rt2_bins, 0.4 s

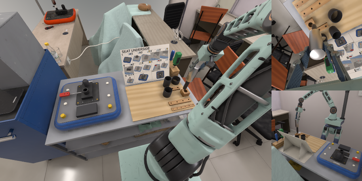R 455 -387 287, 31 -8 -95, 25 97 0, 45. Base. Camera -6 116 770, 61 -14 -78, -23 -97 0

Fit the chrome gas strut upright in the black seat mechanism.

0 140 202 143 128 128 142 187 128 128 128
